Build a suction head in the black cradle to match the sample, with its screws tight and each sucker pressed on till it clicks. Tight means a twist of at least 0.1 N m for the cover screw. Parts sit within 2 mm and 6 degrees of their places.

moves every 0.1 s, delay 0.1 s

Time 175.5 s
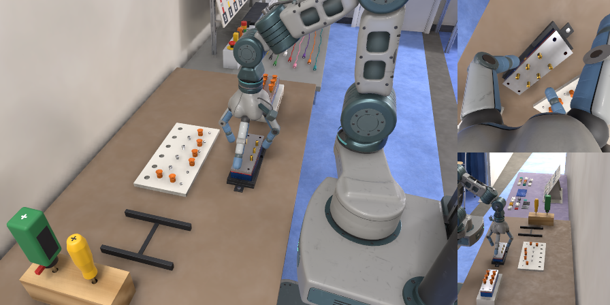C539 R515639438500600501404499528080t500450659i622500640m500549658r378500640e572534416

Rt500463499i474500516m500538499r526500516
Rt500474496i480500511m500529496r520500511
Rt500487496
Rt500495498
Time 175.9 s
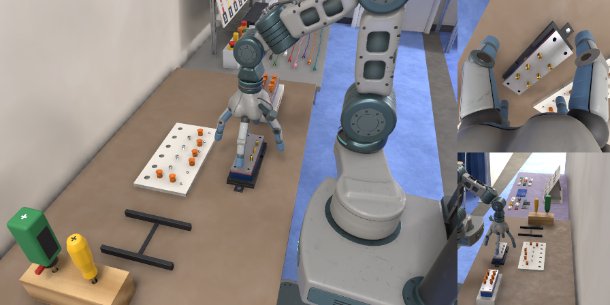C539 R515639438500600501404499528160t500410659i596500656m500589659r404500656e572534416

hold
R499500500t500506500i493500500m500494500r507500500
R496499501500498500500t500512500i487500500m500488500r513500500
R492499502500496500500t500512500m500488500
R488499504500495500500t500511500i489500500m500489500r511500500
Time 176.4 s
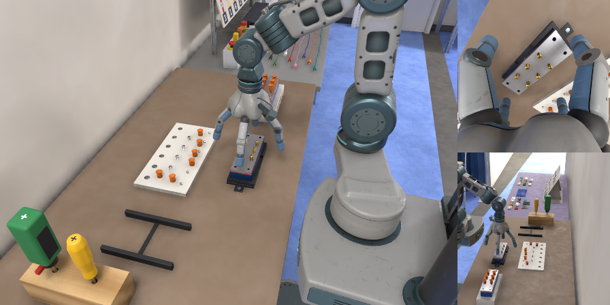C539 R515638438500600501404499527156t500413658i588500658m500587658r412500658e572534417

R485499505500494499500t500511500i489500500m500489500r511500500
R483499505500493499500t500511500i488500500m500489500r512500500
R482500505500492500500t500511500i489500500m500489500r511500500
R483500505500492501500t500511500i489500500m500489500r511500500
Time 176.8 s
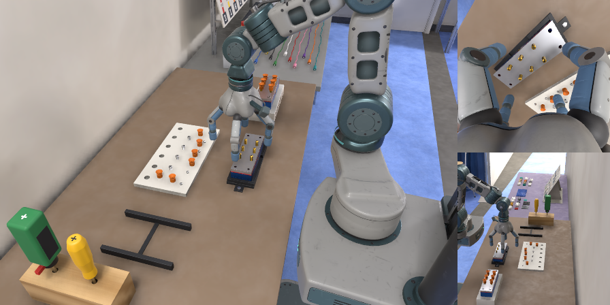C539 R509638440501600501402500518128t500427658i575500658m500574658r425500658e566535418

R483500505500492500500t500511500i489500500m500489500r511500500
R483500505500493500500t500511500i489500500m500489500r511500500
R482500505500493500500t500512500i489500500m500489500r511500500
R482500506500493500500t500512500i488500500m500489500r512500500
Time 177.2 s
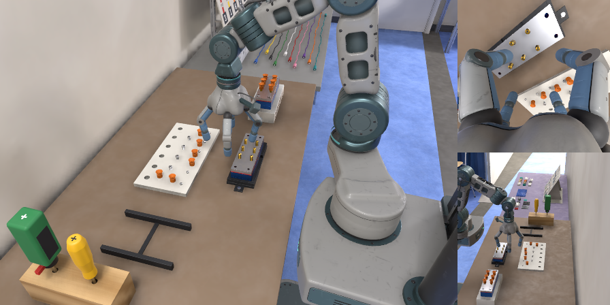C539 R501638442500600501400500506102t500440658i562500658m500561658r438500658e559536420

R482500506500492500500t500512500i488500500m500488500r512500500
R483500505500492500500t500512500i488500500m500488500r512500500
R483500505500492501500t500513500i488500500m500487500r512500500
R483500505500493501500t500513500i487500500m500487500r513500500
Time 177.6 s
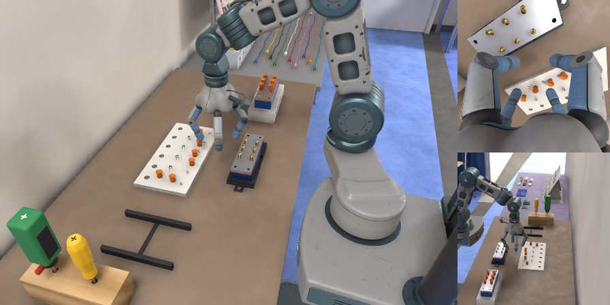C539 R494638444501600500400501495075t500455658i549500658m500548658r451500658e552538422

R482500505500493500500t500513500i487500500m500487500r513500500
R482500506501492500500t500513500i487500500m500487500r513500500
R483500506501492500500t500513500i487500500m500487500r513500500
R483500505500492500500t500506500i487500500m500486500r513500500
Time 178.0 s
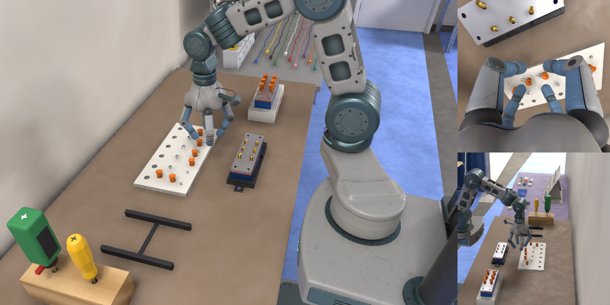C539 R486638447500600500401500484044t500471658i534500658m500534658r466500658e546540424

R482501505500493501500t500505499i492500499m500493499r508500499
R482502505500493501500i494500499m500493499r506500499
R483502505500492500500t500503499i497500498m500496498r503500498
R483503505500492500500t500507498i490500496m500490496r510500496
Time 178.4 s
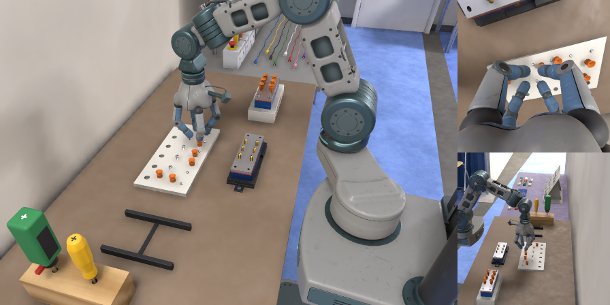C539 R478638449500600500404500472023t500479657i522500657m500521657r478500657e538543426

R483505506500493500500t500502500i496500499m500496499r504500499
R484506505500493500500t500506497i490500496m500490496r510500496
R486508504500493500500t500499500i501500501m500501501r499500501
R488510503500493501500t500497501i503500502m500505502r497500502e491509504
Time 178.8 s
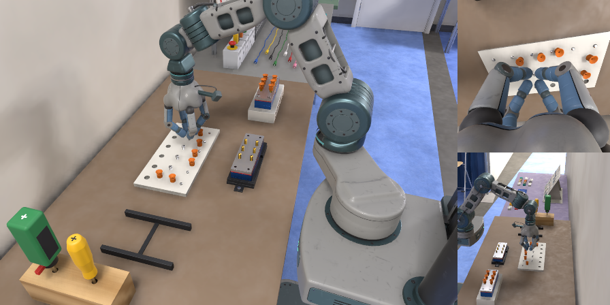C539 R472640451501600500407501463013t500484656i516500655m500515655r484500655e532545427

R491510503500494501500m500507503e492510505
R495510502500495500500
R497510501500495500500i502500501r498500501
R498509500
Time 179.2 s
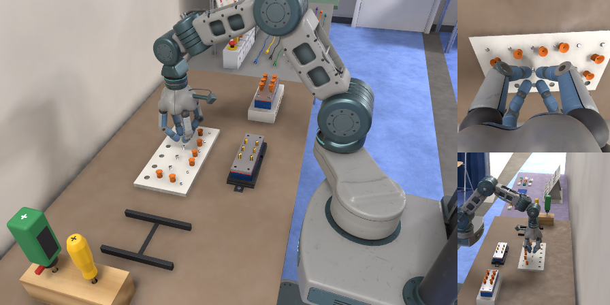C539 R468645452501600499412500453019t500481657i519500657m500519657r481500657e528549429

R500506501
R500503500500499500500
hold
hold
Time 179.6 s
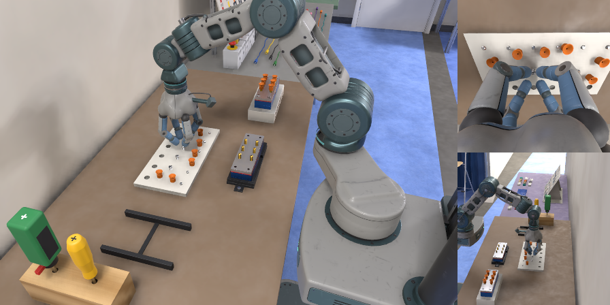C539 R467647452501600500413500451020t500481657i519500657m500519657r481500657e527550429

hold
R501508500
R501516500
R500517500
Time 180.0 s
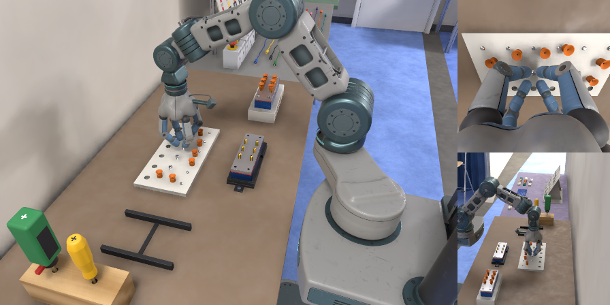C539 R468651452501600499413500451020t500481657i519500657m500519657r481500657e526551430

R500512500501500501500
R500506500
hold
hold
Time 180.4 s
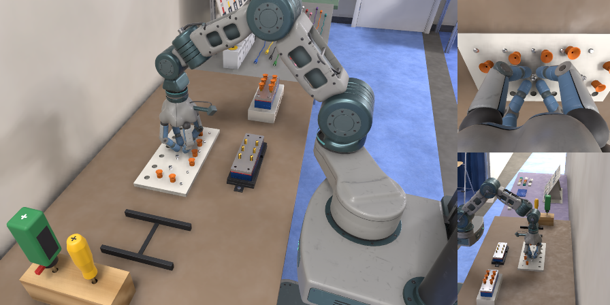C539 R467653452500600500413500451019t500481657i519500657m500519657r481500657e525551430

Rt500504501i496500501m500496501r504500501
hold
Rt500505500r504500500
Ri495500500m500495500r506500500
Rt500500499i494500500m500494500r506500500
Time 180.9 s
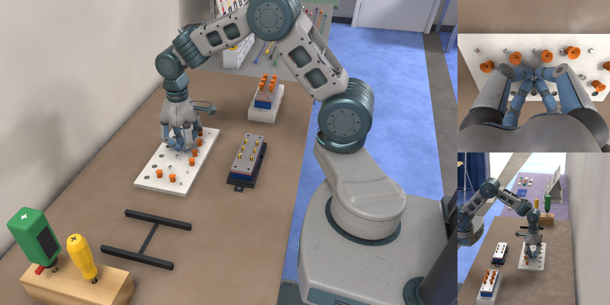C539 R467653452500600500413500451012t500485658i515500658m500515658r484500658e526551430

Rt500499500
Rt500502499i497500498m500497498r503500498
R501504500t500506498i493500495m500494495r507500495
R501499500
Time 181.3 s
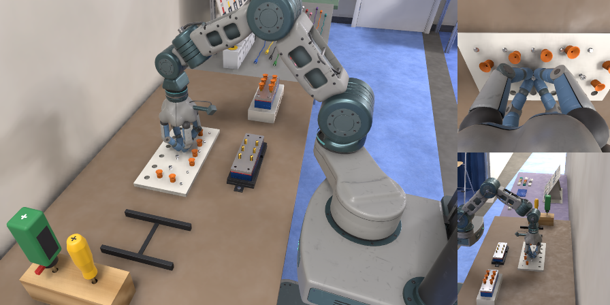C539 R467653452499600500413500451008t500486657i513500658m500513658r487500658e526551430

R501488500
R507477501m500494497
R521472502
R535475503
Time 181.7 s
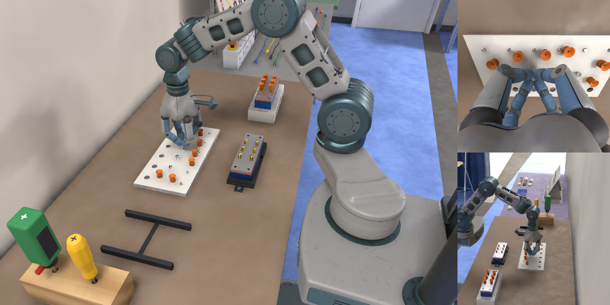C539 R471645453499600501413500451007t500487657i513500657m500513657r487500657e531547428

R546482504
R552488504
R554491504
R553493504499500499500
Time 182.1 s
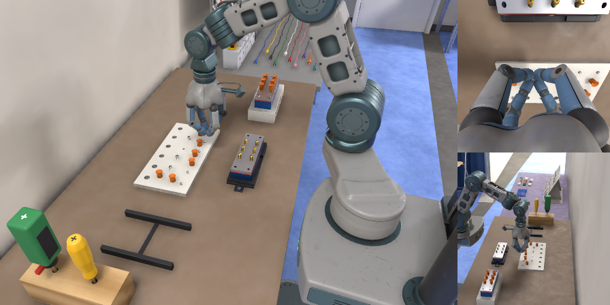C539 R492639454499600501413500451007t500487657i513500657m500513657r487500657e550540426

R553494505
R548498504
R541504503
R528508503i494501497r506501497
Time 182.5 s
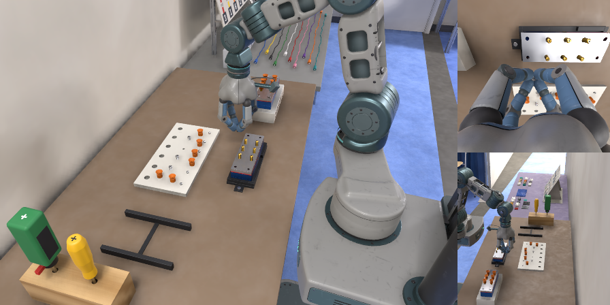C539 R512639456499600500413500451007t500487657i513500657m500513657r487500657e565536423

R515511502
R505511501
R501509500t500504498i494501497r506501497
R500506500i494501497r506501497
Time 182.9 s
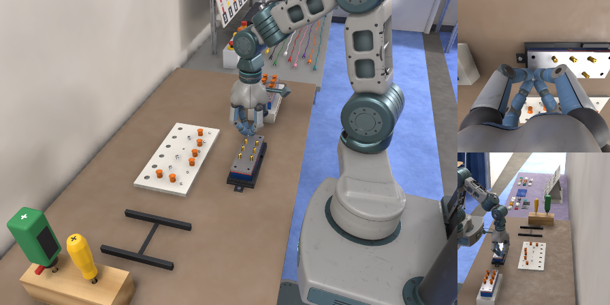C539 R516643457500600500413500451007t500487657i513500657m500513657r487500657e566537424

Ri494501497r506501497
Ri494502497r506502497
Ri494502497r506502497
Ri494502497r506502497
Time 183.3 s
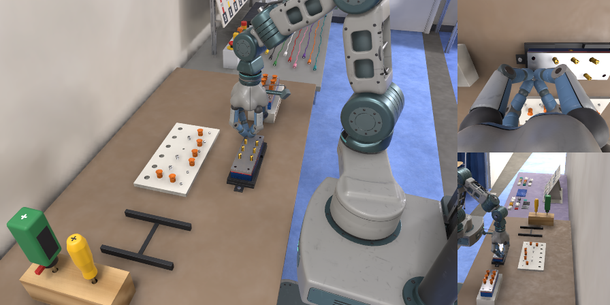C539 R516644457500600500413500451007t500487657i513500657m500513657r487500657e565537424

Ri494502497r506502497
R500502500i494502497r506502497
R500504500i494502497r506502497
Ri494502497r506502497
Ri494502498m500495498r505502498
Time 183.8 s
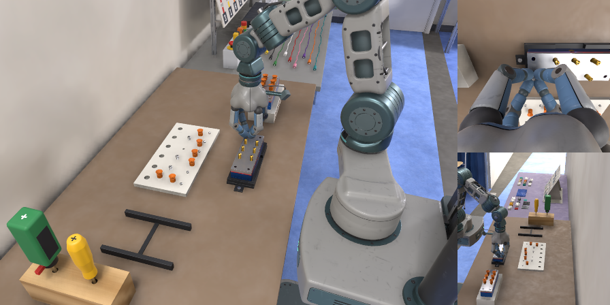C539 R516644457500600500413500451007t500487657i513500657m500513657r487500657e565537425

Ri494502498m500494498r505502498
Ri494502498r505502498
R500502500i495502497m500494497r505502497
Rt500502499i497501499m500497499r503501499
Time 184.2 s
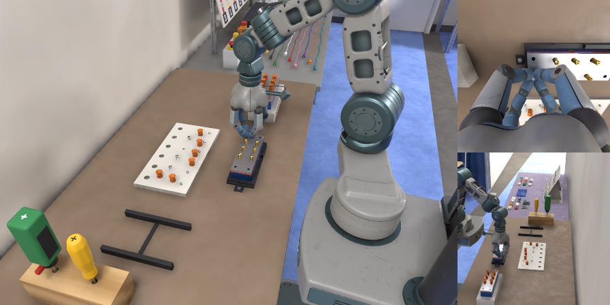C539 R516644457500600500413500451007t500487657i513500657m500513657r487500657e565537425

Rt500500501i500500499m500500499r501500500
Rt500498500i502500500m500503500r498500500
Rt500496500i505500500m500505500r495500500
Rt500495500
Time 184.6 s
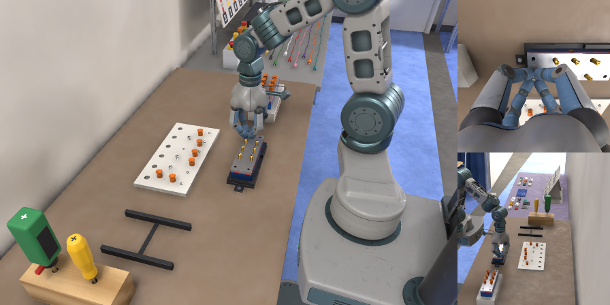C539 R516644457500600500413500451009t500486657i514500657m500514657r487500657e565537425

Rt500496500m500504500
Rt500497500i504500501m500504501r496500501
R500501500t500497500m500504501r498500500
R497493500500501500500i504500501r499500500
R493479501500503500500i504500501
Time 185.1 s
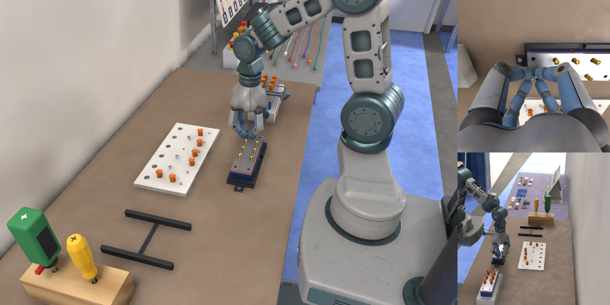C539 R516644457500600500413500451018t500481657i517500657m500518657r481500657e565537424

R480473503500506500500i502500500e499501499
R462478506500509500500t500500501r499500500
R448487508500511500500
R442495509500512500500i499500500
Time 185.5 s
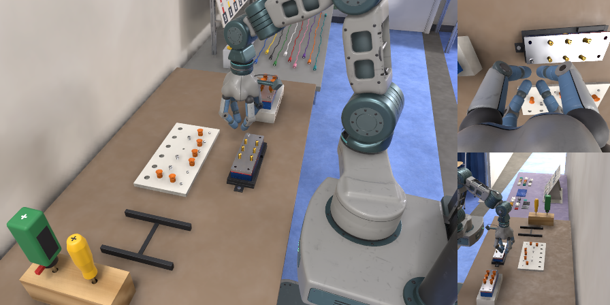C539 R508636458500600500409500458020t500480657i520500657m500520657r481500657e562538425

R442501509500512500500
R444506509500512500500
R449517508501511500500
R459530507501511501500
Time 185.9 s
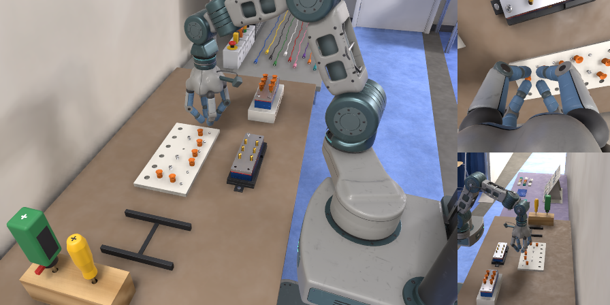C539 R484635462501600499403500475020t500481658i519500657m500520657r480500657e542543430

R472536505501510501500
R486534503501508501500
R495527501501505501500
R499519500
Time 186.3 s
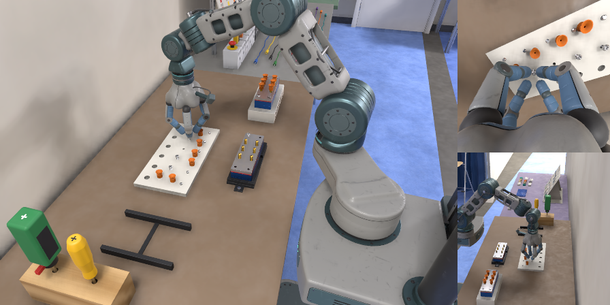C539 R471650464501600500401501490020t500481658i519500657m500520657r480500657e527552434

R500511500
hold
R501503500
Ri501500500
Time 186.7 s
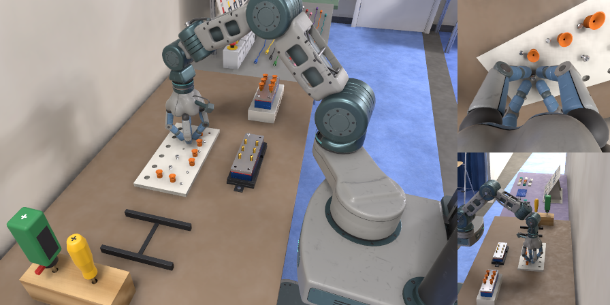C539 R471653464500600500400500491020t500481657i519500657m500519657r480500657e526552435

hold
Rt500505500i496500500m500496500r504500500
hold
Rr504500500
Rt500505500i496500500m500496500r504500500
Rt500504500i496500500m500496500r504500500
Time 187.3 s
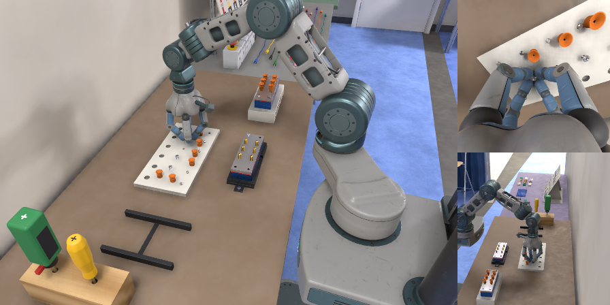C539 R471653464500600500400500491011t500486657i516500657m500516657r484500657e526552435

Rt500504500i496500500m500496500r504500500
Rt500499500i496500500m500501500r505500500
Rt500502498i497500498m500497498r503500498
Rt500505497i494500496m500493496r506500496
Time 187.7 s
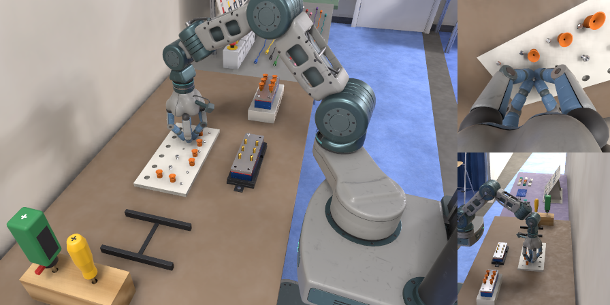C539 R471653464500600500400500491009t500487658i513500658m500515658r487500658e526552435

hold
R501501499
R501492499
R502482499
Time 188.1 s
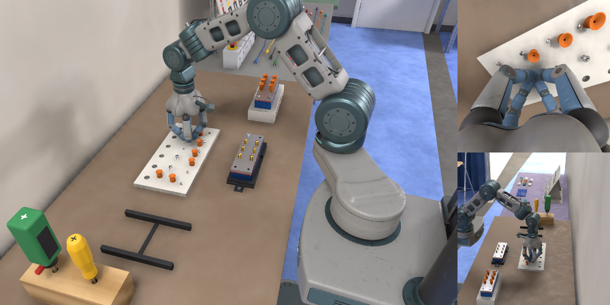C539 R471653464500600500400500491007t500489657i513500657m500514657r487500657e526552435

R512474498500497500500
R525474496500493500500e529485494
R538479493500491500500e538484492
R546486492499490500500
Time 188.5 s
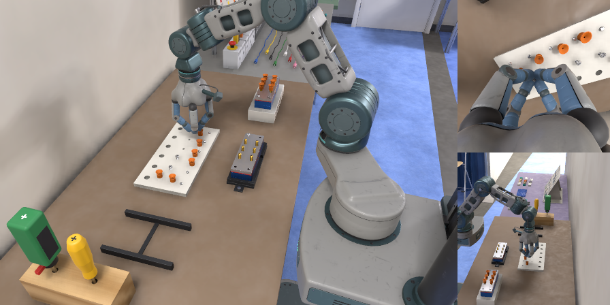C539 R480642462499600501402500483007t500489657i513500657m500514657r487500657e538546431

R549491491499489499500
R550493491499489499500
R551494490500490499500
R550494491500490500500
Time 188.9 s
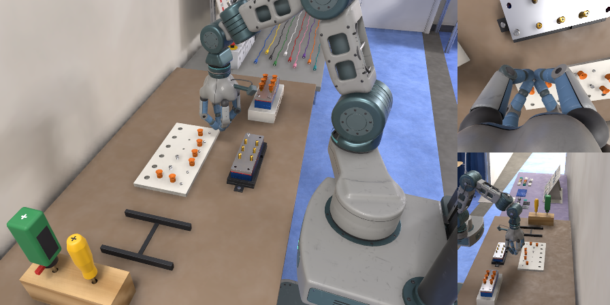C539 R499639459500600500405500469007t500489657i513500657m500514657r487500657e551540428

R549496491499490499500
R546498492499491499500
R538503493499492499500
R529508494500493499500
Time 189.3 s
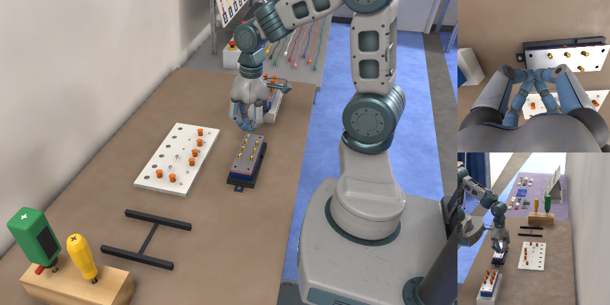C539 R518638455499600501410500457007t500489657i513500657m500514657r487500657e569536422

R517511497500496499500
R507510499500498500500
R501509500
R500507500
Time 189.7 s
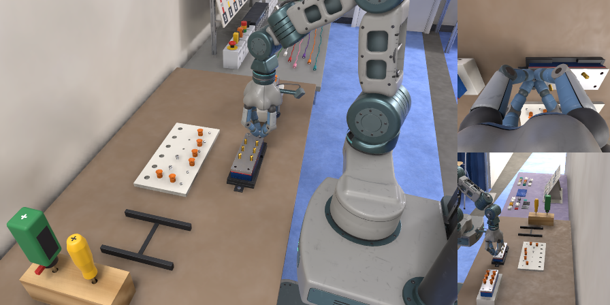C539 R525642454500600500413500451007t500489657i513500657m500514657r487500657e574535420

R500504500
hold
hold
hold
R500503500
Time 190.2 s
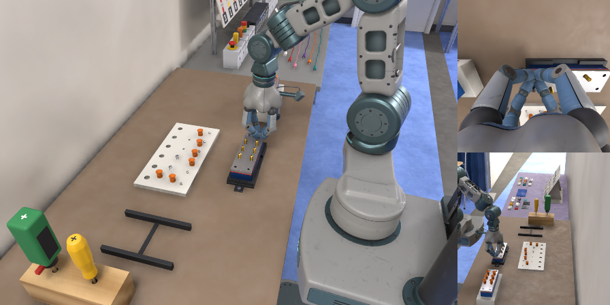C539 R525644454500600500413500451007t500489657i513500657m500514657r487500657e573536421

R500504500
R500503500
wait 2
Rt500502499i497500499m500497499r503500499
Rt500499500i499500500m500499500r501500500
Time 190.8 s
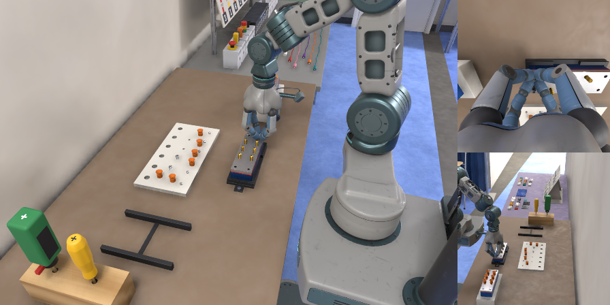C539 R525645454500600500413500451007t500489657i513500657m500514657r487500657e572536421

Rt500498500i502500500m500502500r498500500
Rt500496500i504500500m500504500r496500500
Rt500496500i505500500m500505500r495500500
hold
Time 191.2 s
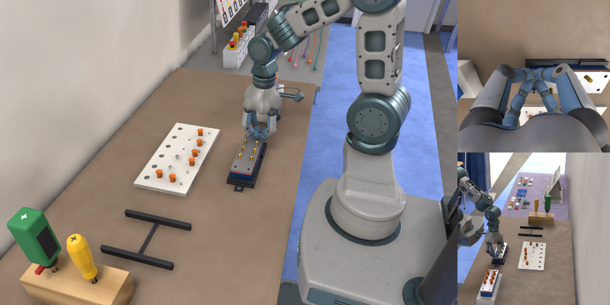C539 R525645454500600500413500451013t500485657i515500657m500516657r485500657e572536421

Ri504500500m500504500r496500500
Rt500499500
R497495499i503500500m500503500r497500500
R493483499
R482478496t500498500i500500501m500499501r500500501
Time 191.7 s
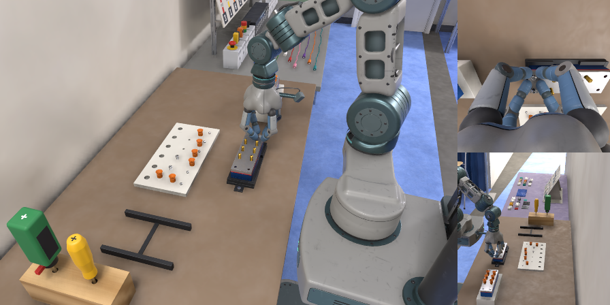C539 R524643454500600500413500451019t500483657i519500656m500520656r481500657e573535420

R466482493
R454491490
R449497489
R449500489
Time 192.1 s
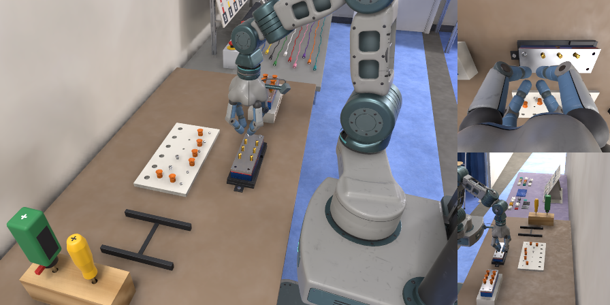C539 R509637451500600500413500451019t500481657i519500657m500519657r481500657e563536422

R449501489e462510507
R449501489i501500500m500501500
R451501489
R450504489
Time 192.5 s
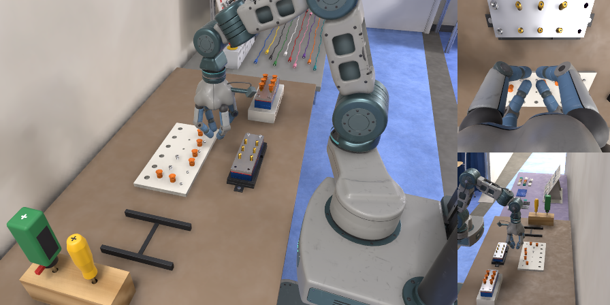C539 R488637446500600500413500451019t500481657i519500657m500519657r481500657e546540424

R450508489r499500500
R457516491
R466526493
R478529495
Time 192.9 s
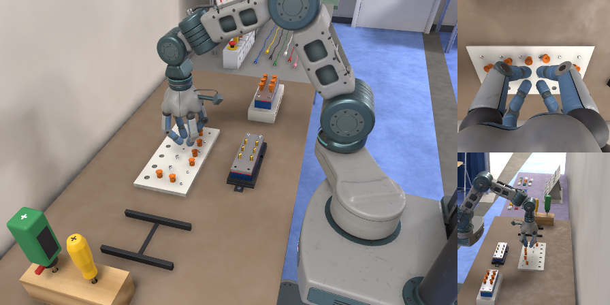C539 R470640442500600500413500451020t500481657i520500657m500520657r480500658e533545424

R490526497
R497520499
R500515500
R500509501
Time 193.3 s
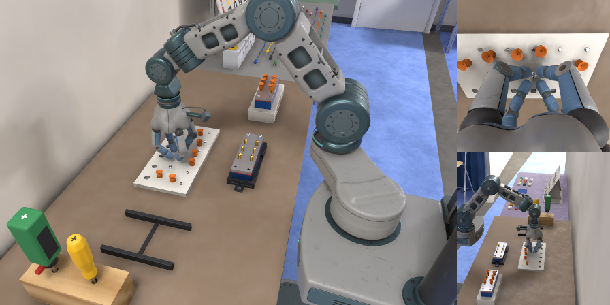C539 R464652441500600500413500451020t500481657i520500657m500520657r480500658e523550424

R501504500
hold
hold
Rt500504500i496500500m500496500r505500500
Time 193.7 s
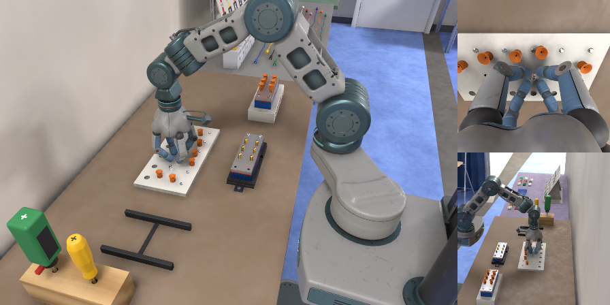C539 R464653441499600500413500451020t500481657i520500657m500520657r480500657e523550424

hold
Ri496500500m500496500
Rt500504500i496500500m500496500r505500500
Rt500504500i496500500m500496500r504500500
Rt500504500i496500500m500496500r504500500
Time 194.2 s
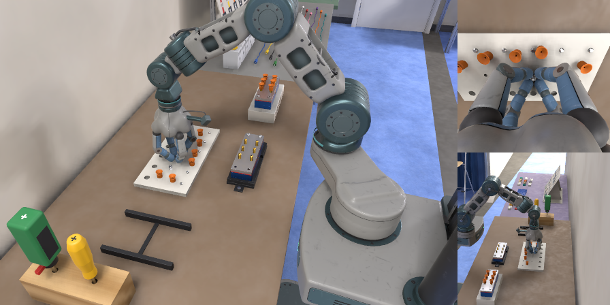C539 R464653441499600500413499451011t500485657i515500657m500515657r485500657e524550424

Rt500500499i499500500m500499500r501500500
R501503501t500503498i495500497m500494497r506500497
Ri494500496m500493496r507500496
hold
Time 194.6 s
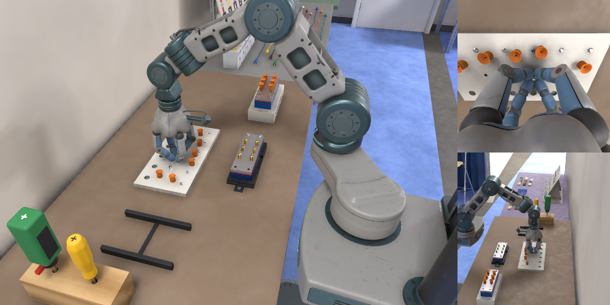C539 R464653441499600500413499451009t500487657i514500658m500514658r487500658e524550424

R501497500m500495497r505500497
R501487500
R507477497
R518473492
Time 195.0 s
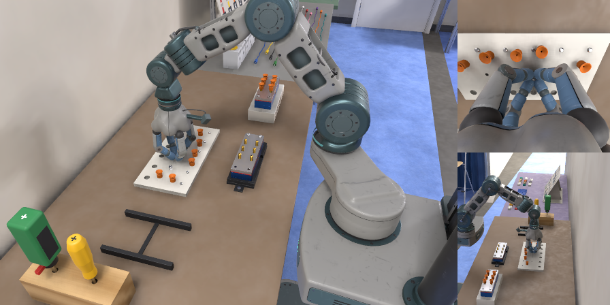C539 R464651441500600500413500451007t500487657i514500657m500513657r488500657e524549424

R531475486
R540482481
R545488479
R547491479
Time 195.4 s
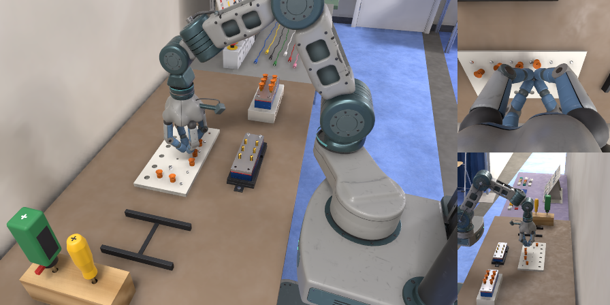C539 R476641435499600501413499451007t500487657i514500656m500513656r488500657e538542421

R547493479
R546495478
R542499480
R534504484
